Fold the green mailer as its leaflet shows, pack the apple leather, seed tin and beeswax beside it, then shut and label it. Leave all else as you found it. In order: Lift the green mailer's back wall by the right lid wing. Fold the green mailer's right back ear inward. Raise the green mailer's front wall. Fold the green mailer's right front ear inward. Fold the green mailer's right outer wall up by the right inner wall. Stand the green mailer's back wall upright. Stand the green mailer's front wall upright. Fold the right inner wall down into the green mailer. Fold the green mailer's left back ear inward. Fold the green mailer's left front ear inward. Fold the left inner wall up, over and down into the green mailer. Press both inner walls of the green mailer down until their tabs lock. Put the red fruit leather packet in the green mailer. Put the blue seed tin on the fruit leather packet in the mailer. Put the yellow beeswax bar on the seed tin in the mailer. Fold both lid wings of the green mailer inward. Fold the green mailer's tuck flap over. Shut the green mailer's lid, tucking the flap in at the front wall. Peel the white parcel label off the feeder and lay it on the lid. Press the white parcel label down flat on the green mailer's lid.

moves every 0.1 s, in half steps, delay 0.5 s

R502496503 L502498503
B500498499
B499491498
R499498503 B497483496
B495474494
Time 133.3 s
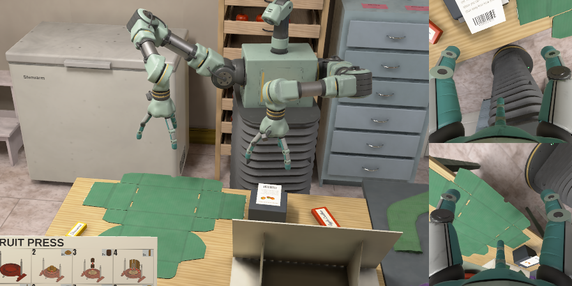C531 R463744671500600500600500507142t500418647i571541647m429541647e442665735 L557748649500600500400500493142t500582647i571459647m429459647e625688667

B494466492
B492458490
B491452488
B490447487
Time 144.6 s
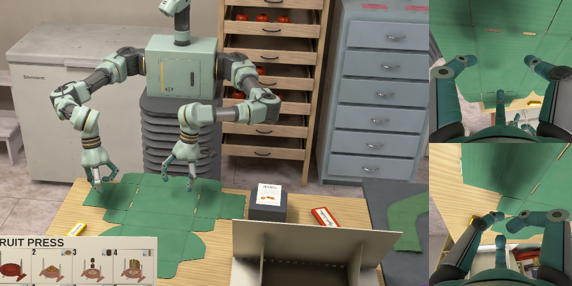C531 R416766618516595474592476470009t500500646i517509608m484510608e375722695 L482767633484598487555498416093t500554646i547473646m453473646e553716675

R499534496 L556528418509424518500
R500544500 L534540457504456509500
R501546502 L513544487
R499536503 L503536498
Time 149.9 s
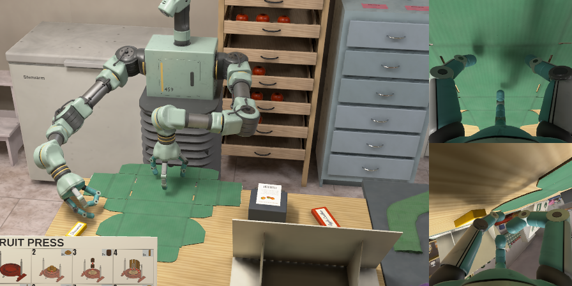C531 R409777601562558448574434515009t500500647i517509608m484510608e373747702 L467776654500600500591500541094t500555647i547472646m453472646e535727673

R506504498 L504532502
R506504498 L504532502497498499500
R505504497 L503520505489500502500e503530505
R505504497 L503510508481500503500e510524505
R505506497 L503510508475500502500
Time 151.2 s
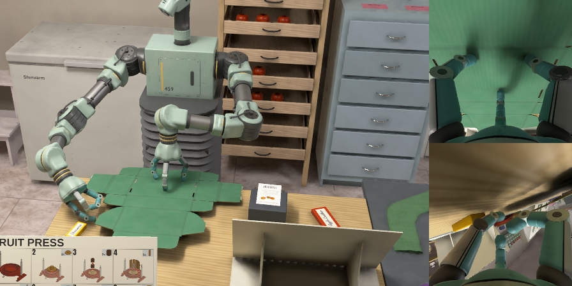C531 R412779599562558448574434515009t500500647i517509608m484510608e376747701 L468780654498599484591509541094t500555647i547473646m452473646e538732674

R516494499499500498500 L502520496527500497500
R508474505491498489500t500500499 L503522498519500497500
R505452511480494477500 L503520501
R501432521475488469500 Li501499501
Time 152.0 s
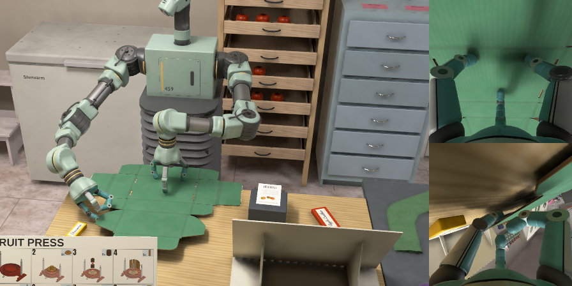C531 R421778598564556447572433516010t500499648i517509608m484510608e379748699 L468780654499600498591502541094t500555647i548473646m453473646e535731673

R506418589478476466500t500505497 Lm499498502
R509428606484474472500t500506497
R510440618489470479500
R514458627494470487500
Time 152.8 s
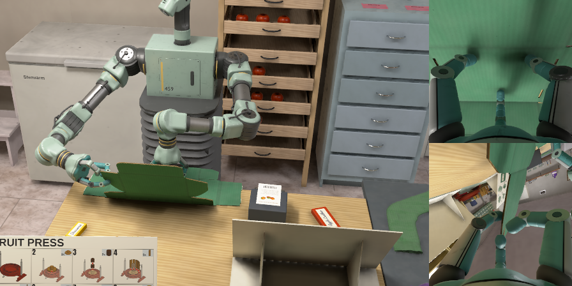C531 R422753617588514455537420547010t500499647i517509608m484510608e369758711 L468780653498600498591502541094t500555647i548473647m453473647e535731673

R496508428500512500500
R494518396502520503500t500501499
R492530386504526509500t500499500
R492544388509528518500
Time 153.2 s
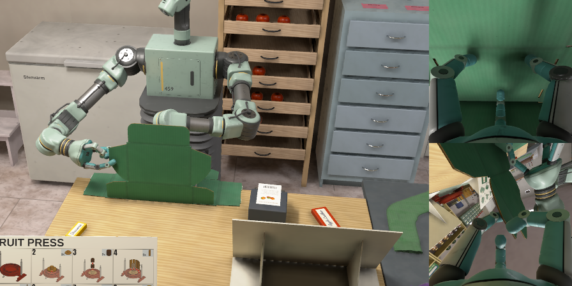C531 R424748635594510467527419553010t500502646i517509608m484510608e362761721 L468780653498600499591502541094t500555646i548473647m453473647e535731673

R492556396514528525500t500498501
R489564409517524530500t500499501
R480568425522518534500t500499501 Li501497500
R460568450528510532500t500499501
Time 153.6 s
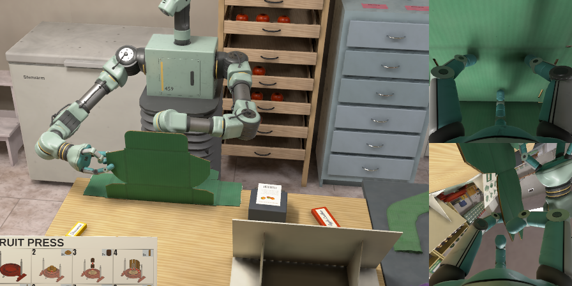C531 R423750625592511461531419551011t500503645i517509608m484510608e364760717 L468780653498600499591502541094t500555646i548473647m453473647e535731673

R441562476535502528500 Lm497497500
R435556514540496524500
R443548549541492523500 Lt500499501
R460546578543488522500
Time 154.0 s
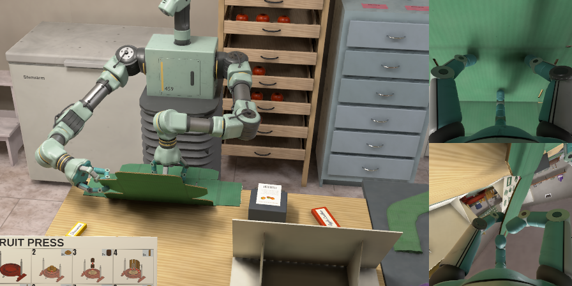C531 R421759608584524451547421540010t500501646i517509608m484510608e371755708 L468780653498600499591502541094t500555646i548473647m453473647e535731673

R473542591541486519500
R488530573530490514500 Li501498501
R495516544
hold
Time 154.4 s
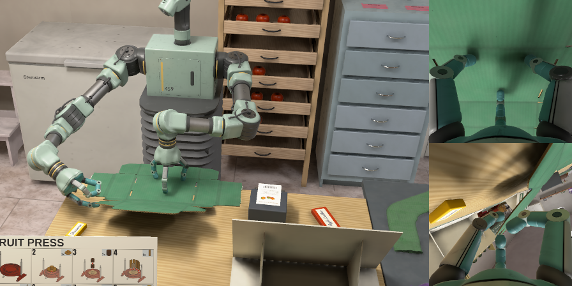C531 R413770605578546457559423525009t500500647i517509608m484510608e374745701 L468780654499600499591501541094t500555646i548472646m453473647e535731673

Lm497497501
hold
hold
hold
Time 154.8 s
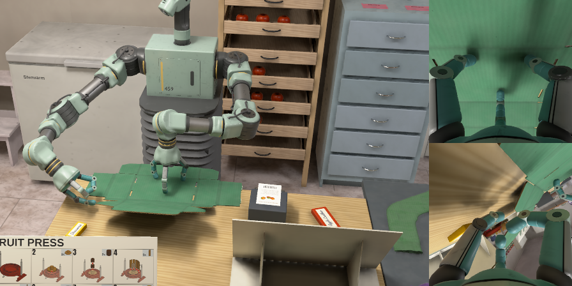C531 R408777618575560472565425514009t500500647i517509608m484510608e368742704 L468780654499600499591501541094t500555647i548472646m453473646e535731673

hold
R502498499
Lt500500499
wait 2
R519508511
R536514519e499532513 Lm496496500
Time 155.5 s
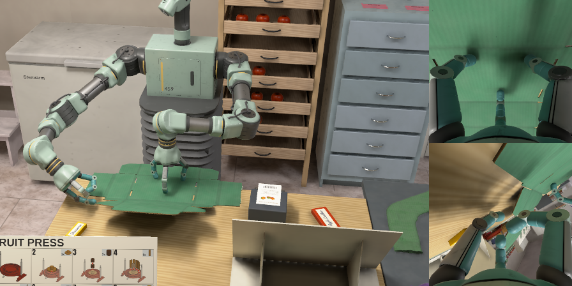C531 R408777619574561473566426513009t500500647i517509608m484510608e367742705 L468780654499600499591501541094t500555647i548472646m453473647e535731673

R554518520 Lt500500501
R561510517
R556490521
R546470530
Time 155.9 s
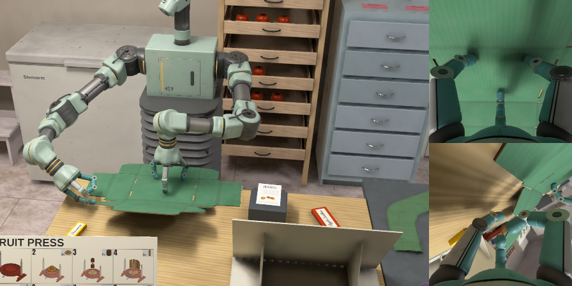C531 R408777619574561473566426513009t500500647i517509608m484510608e367742705 L468780654498600499591502541094t500555646i548472646m453473647e535731673

R536456541
R539450549
R549452549
R563460545
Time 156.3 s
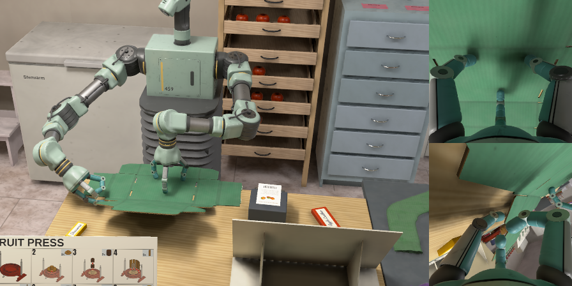C531 R416780622574561473566426513009t500500647i517509608m484510608e366747707 L468780654499600499591501541094t500555646i547472646m453473647e535731673

R573474529
R581486511
R581502493
R578512480t500501499 Li502498501
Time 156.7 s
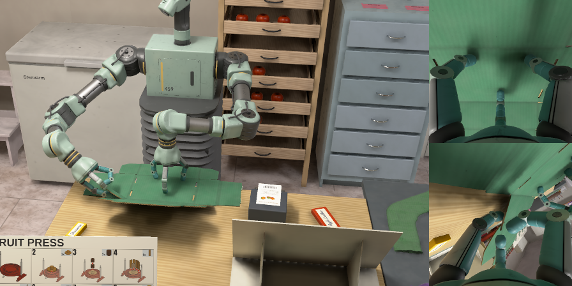C531 R422774628574562473566426513010t500499647i517509608m484510608e363748711 L468780654499600499591501541094t500555647i547473646m452473646e535731673

R566526474t500502499
R555536471
R542546473
R532548476 Lt500501500
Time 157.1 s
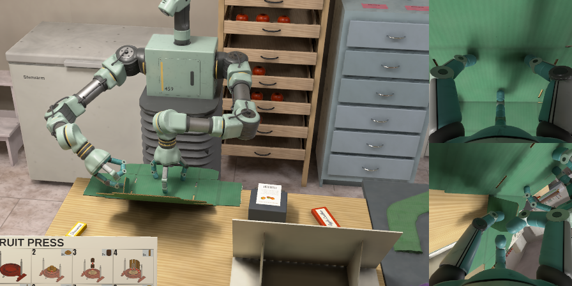C531 R433770632574562473566426512009t500499647i517509608m484510608e363749712 L468780654499600499591501541094t500555647i547472646m452473646e535731673

R521536484t500499500
R509516492t500498501
R487486506
R468460516t500496502
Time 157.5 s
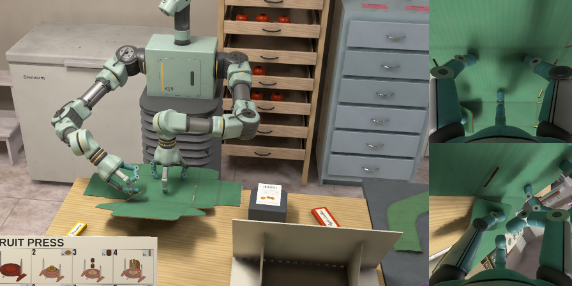C531 R443774628574561474566426513010t500502646i517509608m484510608e370751707 L468780654499600500591501541094t500555647i548472647m453473646e535731673

R445446522
R432446523 L502518503m496496501
R415462517 L502508503
R411478517t500501500 L502494503
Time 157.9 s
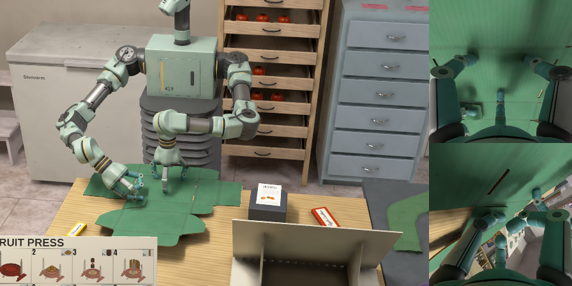C531 R446779626574561473566426513011t500502645i517509608m484510608e374754705 L468780654499600499591501541094t500555646i547472647m453473646e535731673

R441496545t500501500 L502486503
R482508583 L503482501t500496500i498502500m501500500
R518514612 L513480487t500488500i492505499m507505499
R535514627 L527484473
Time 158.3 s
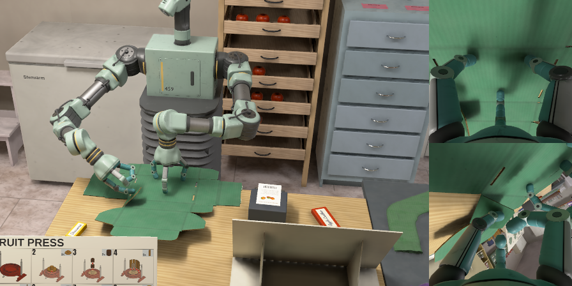C531 R437772629574561473566426513010t500499647i517509608m484510608e368750707 L468780654499600499591501541094t500555646i547472647m453472647e535731673

R545514628502504499500 L541490457t500491500i491506500m509506500
R550514625502508496500e470540572 L547496448t500496500i496503500m508506500
R558512622505514492500 L546498446i496503500m504503500
R564508621506520491500 L541500449i497502500m504503500
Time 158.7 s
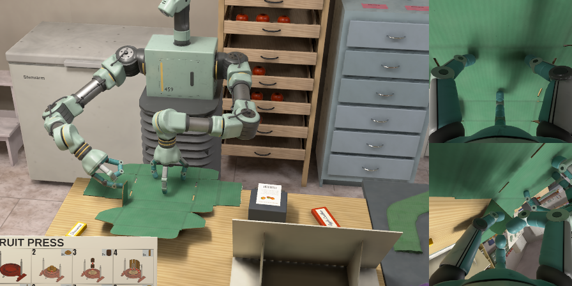C531 R429771636574561473566426512009t500500647i517509608m484510608e360749714 L468779653500600500591500541095t500554647i548472647m451470647e535730673

R569506620507526488500 L533502462t500495499i494504499m505503499
R572504618508530487500 L522506476t500499500i499501500m502501500
R573506612507528486500 L514514489
R569512603507526488500 L507522496
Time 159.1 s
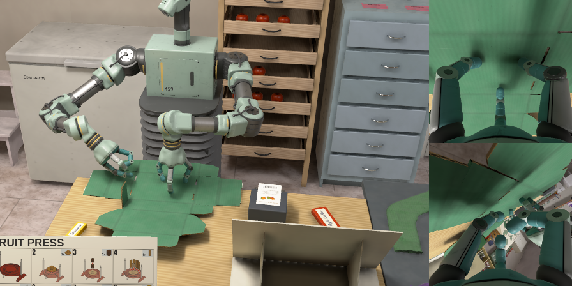C531 R435774656574561471566425510009t500500647i517509608m484510608e353755727 L474778647500600500591500541073t500543647i539478647m461477647e538728673

R563526586505518490500e542578539 L504526499i501499500
R554540568505514492500e558592548 L503526501t500501500
R541556545502512492500e568604568
R530564524502516492500e571600583 L503524501
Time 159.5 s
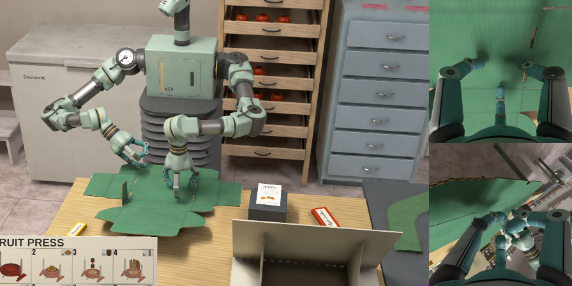C531 R445776675572558463562422498009t500500647i517509608m484510608e351762737 L478779640500600500591500541065t500540646i535480646m464479646e540727673

R515552509e554572568
R508530502502508496500e532540541
Re513516516 Lt500501501i499498501
R502502499 Lm499499501
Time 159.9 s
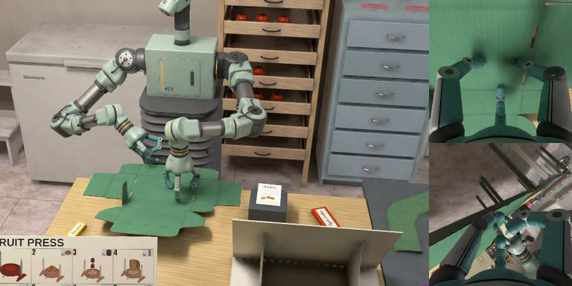C531 R455780688571555457557418490009t500500647i517509608m484510608e356773744 L479780640499600499591501541067t500541646i537480646m464479646e541729673

L504524502i499498502
hold
Li499497502m499498502
R499498496
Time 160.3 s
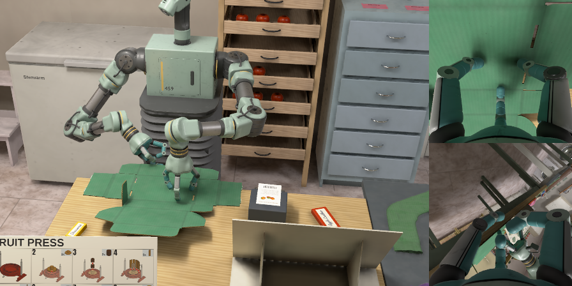C531 R458788690571553453553417486009t500500647i517509608m484510608e365786755 L479780640500600499591501541067t500542646i537480646m464480646e540729673

R498490475
R496480453500502500500
R497464447501504502500 Lt500502501i499496501
R498448456501506502500
R499434465e501472428 Lm498497501
R499428465499504503500
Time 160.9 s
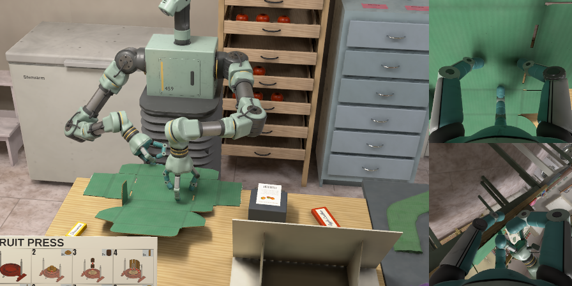C531 R458788690571553453553417485009t500500647i517509608m484510608e366787755 L479780640499600500591501541067t500542647i536480646m464480646e540729673

R498430456t500504498 Li500496501
R497434447t500506497
R495448434t500507496
R494462425t500507496 Lt500503501
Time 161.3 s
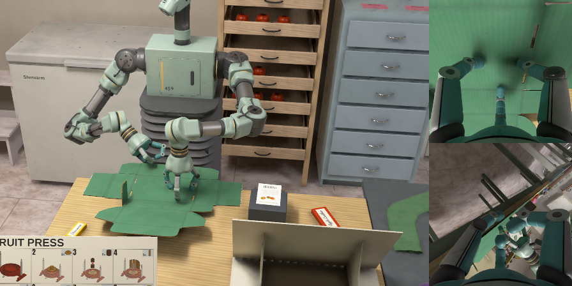C531 R457784683570554452553417484010t500499648i517509608m484510608e367785748 L479780640499600499591501541067t500542647i536480647m464480647e541729673

R494480421t500507496 Lt500504501m500497501
R495494420501500502500 Li502498502
R495508422504496507500t500506497
R495518429507494510500 Lt500505501
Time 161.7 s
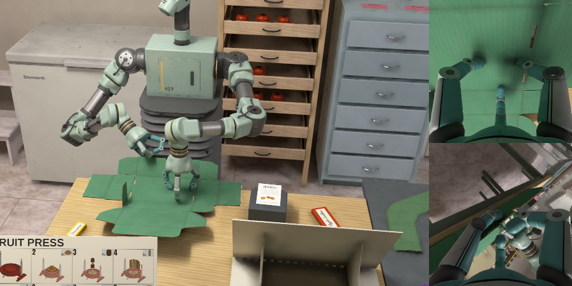C531 R456774677568555452554418483012t500496649i517509608m484510608e367780736 L479780640499600499591501541067t500541647i535479646m463480647e540729673

R496518450507494510500 Lm501497501
R499510477t500499500 Li503499501
R502492518t500498501e489488498 Lt500506500i504499501
R504478557t500497502 Lm502496500
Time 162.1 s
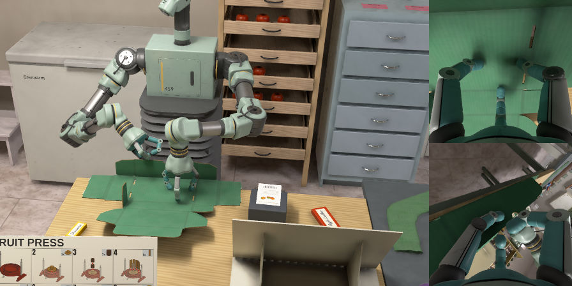C531 R455770666568555452554418483009t500501646i517509608m484510608e369776728 L479780639499600499591501541067t500540647i535478646m462479647e540729673

R496482589t500496503 Li504500501
R483494599t500495503 Lt500505501
R459510591498496501500t500494503 Li504500502m502496501
R438518576497490502500
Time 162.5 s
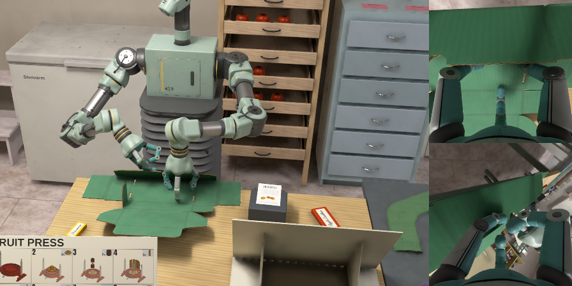C531 R454772657567560456559421482013t500506643i517509608m484510608e371773723 L479780639499600499591501542067t500540647i535478647m462479647e541729673

R424518552492478503500t500498501
R420512531489466505500t500501500 Li505500502
R419504515486460504500 Li505500502m502496501
R423498507484458505500
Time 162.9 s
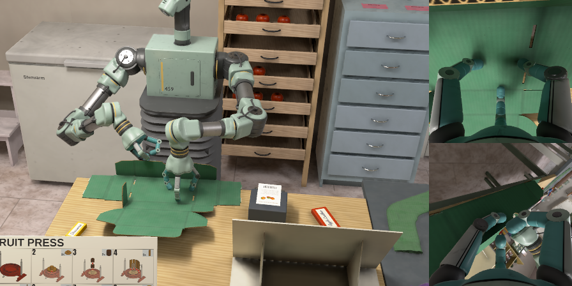C531 R454770668567560456559421482011t500503645i517509608m484510608e366772727 L479780639499600499591502542068t500542646i535478646m463479646e541729674

R444496503488470503500 Lm502497501
Lt500504502
Li506500502
Li506500501m501499500
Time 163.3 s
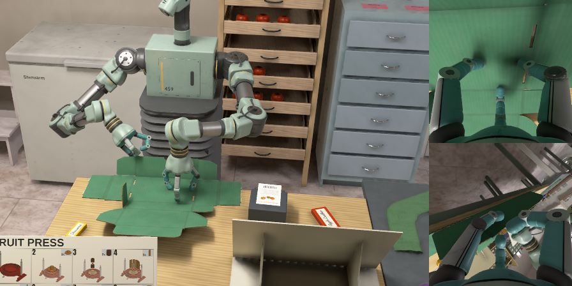C531 R443773678570560460562422490010t500499647i517509608m484510608e355771741 L479780639499600499591501542068t500543646i535478646m463479647e541729673

Lt500503501m501500500
Li507501501
R491506494 Lm501501500
R472520482
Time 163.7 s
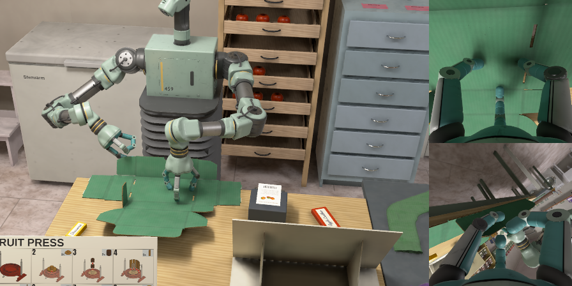C531 R433773679575559469563423507009t500500647i517509608m484510608e348765747 L478780639499600499591502542068t500543646i535479647m464477647e541729673

R457528471499496503500
R451528461499490506500 Lm500502500
R460516450502486506500 Lt500503500i508501501
R474498438506486506500 Lm500503500
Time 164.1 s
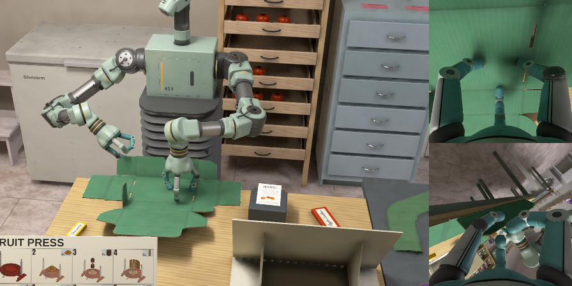C531 R432772679575559470563423508009t500500647i517509608m484510608e348764747 L479780639500600499591501542068t500543647i535479647m464477647e540728673

R496484431515490505500 Lt500502500
R515474428525494502500 Lm500503501
R536472434536498500500
R551472443542500499500t500499500 Lt500501501i509500502
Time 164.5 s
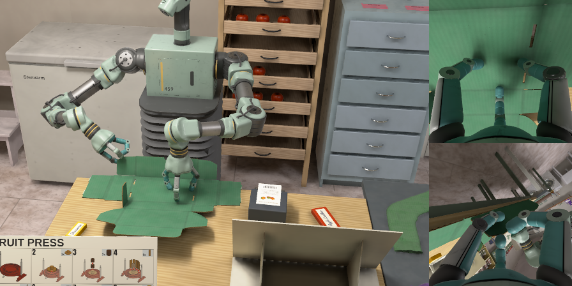C531 R427776676575559471564424509009t500500647i517509608m484510608e347763748 L478780639500600499591501542068t500543647i535479647m464477647e540728673

R565478460545502499500
R575482475545504499500 Lm500504501
R578492495542504499500
R576500510538502499500t500501499 Lt500500501
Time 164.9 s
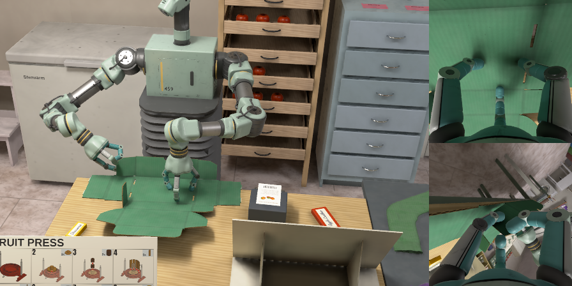C531 R424776665575563480565424509009t500501647i517509608m484510608e350760736 L478780639499600499591501541068t500543646i535479646m464478646e540729673

R570510524531502499500t500502499
R561518532523502499500 Li505500501m500504500
R549526539 Li503500501m500505500
R539530541507500500500 Li502501501
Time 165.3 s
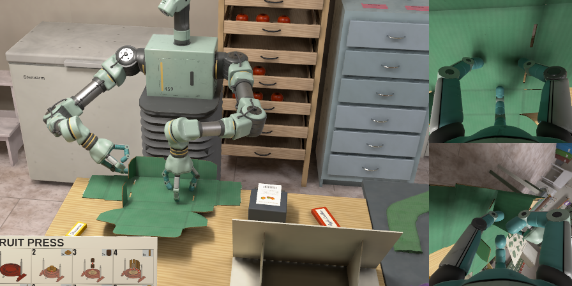C531 R433772658576565495564424490010t500499647i517509608m484510608e359756720 L478780639499600499591501541070t500543647i537479647m464478647e541729673

R528524536 Li501501501
R518516524 Lt500500501i500501501m500503500
R498498501496500501500t500499501 Lt500499500i499501501
R470474476488500500500t500498502 Li498501501m500502500
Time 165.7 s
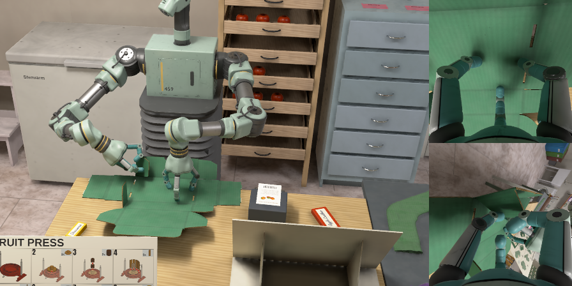C531 R444773661576565506564427475009t500500646i517509608m484510608e365758714 L478780639499600499591501541071t500543647i540479647m464478647e541728673

R440458463477498501500 Li497502501
R412456467469498501500t500498501 Li496502501m500501500
R399470484468502502500 Li495502501
R396486506471512502500 Li494502500
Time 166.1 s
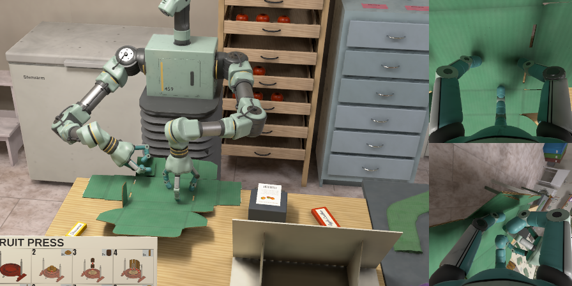C531 R449777667576564508564428473010t500502646i517509608m484510608e366762716 L479780639499600500591501541071t500542647i541478647m463480647e540728673

R403500520479524504500 Lm501500500
R416508528486536504500t500501499 Li493503500
R426514534493544504500 Lt500499500i496501500m502500500
R434518534498548504500 Lt500495499i493503499m507502499
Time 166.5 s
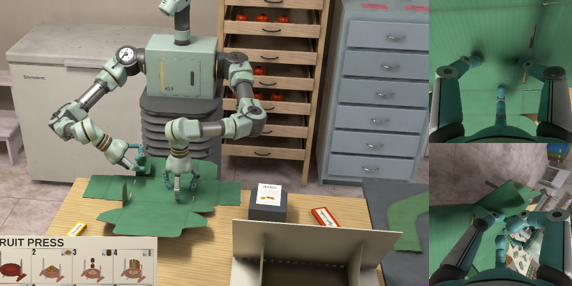C531 R442773662576565502564426481009t500500647i517509608m484510608e362758717 L479780639499600500591501541071t500542647i541478647m463480646e541729673

R436518534499550503500 Lt500492498i489505498m511505498
R436520534499550503500 Lt500489498i485507497m515507497
R438524533498546501500 Li486508498
R443534533498538501500e478502591 Lt500494500i492505500m504502500
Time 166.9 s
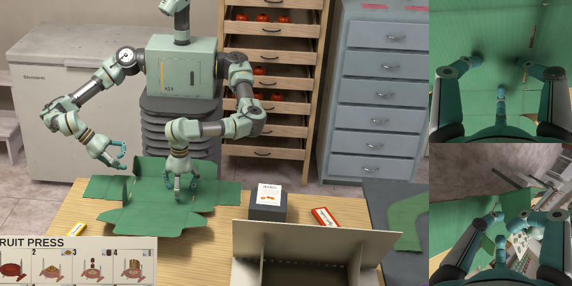C531 R425772663574566486564425484009t500500647i517509608m484510608e351757730 L479780640499600500591501541071t500542647i540478647m463480646e541729673

R453546526500526500500 Lt500497501i498501501m497498502
R465560516501516502500 Lt500499501i502499502m493496502
R477558494 Lt500500501i503498502m493496502
R488542467 Li504497502m492495502
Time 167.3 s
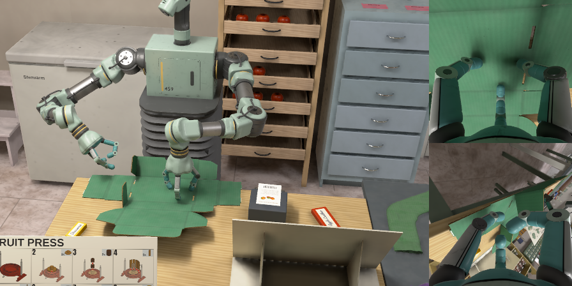C531 R414775668566567465559425468009t500500646i517509608m484510608e344757747 L479781640500600500591500541060t500540645i535479645m471483645e541729674

R496522457500500500500 Lt500500501i505496502
R499508465 Lt500501501i506496502m493496502
Lm493496502
hold
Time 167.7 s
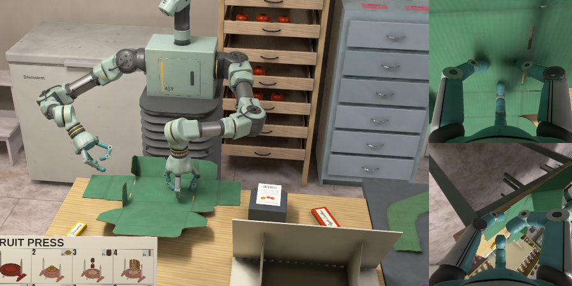C531 R405782672559567454552425459009t500500646i517509608m484510608e341758760 L479781640501600500591499541051t500539645i528484644m475486644e540728673

hold
Lt500501501m494496502
R500494500 Li506496502
R500470500 Lm494496502
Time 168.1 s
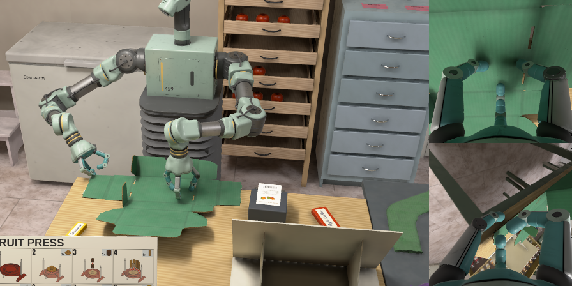C531 R404787667558567454552426458009t500500646i517509608m484510608e343761758 L479781640501600500591499541053t500539646i529484644m472484645e540728673

R500440500
R504416499497494499500 Li505496502
R512404500498488497500
R527398497497478495500
R539396494497470495500
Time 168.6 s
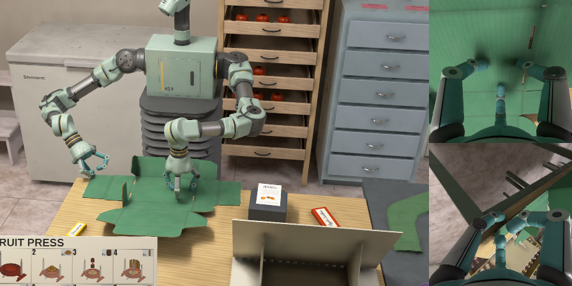C531 R404787666558567454552426458009t500500646i517509608m484510608e343761757 L479781640501600500591500541056t500540646i530484645m470484645e540728673

R553400494499464498500t500501500
R565408493500462500500
R577416490501462504500t500502499
R589428490503464508500
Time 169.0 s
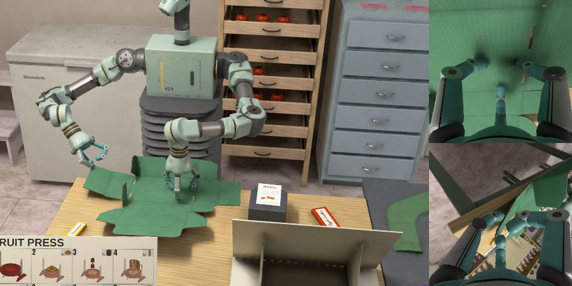C531 R404775666560566455553425461009t500499647i517509608m484510608e341757754 L479781640500600500591500541058t500540646i531483645m469483645e540728673

R598442489505470511500t500503498
R606456491505474516500
R609474491505482518500
R609490491505488523500t500502499
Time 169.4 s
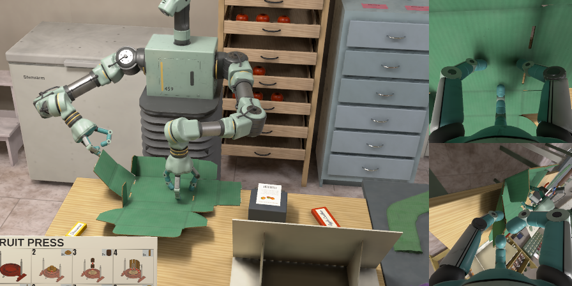C531 R413760666569565467558424472010t500498648i517509608m484510608e343752743 L479781640500600500591500541059t500540646i532483645m468482645e540728673

R604508492506494524500
R598522493507498526500
R588538493507500526500t500501500
R578550495506500524500
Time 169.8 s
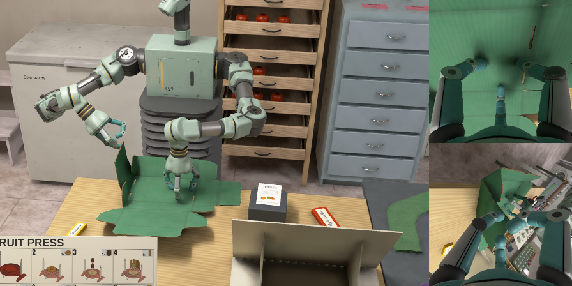C531 R428751664569570480567428481009t500500647i517509608m484510608e350746725 L479781640500600500591500541060t500540646i532483645m468482645e540728673

R562558496505500523500t500499501
R547564496504500521500t500497502
R534568497504500521500t500496503
R527568497505500518500t500495503
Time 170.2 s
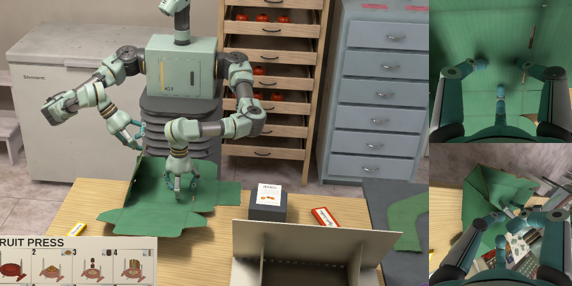C531 R444753663559579486577439481010t500502645i517509608m484510608e360742710 L479781640500600500591500541060t500540646i532483645m468482645e540728673

R516550499t500494503
R507524500503500508500t500493504
R498484501504504514500t500488507
R485444503507506522500t500486508
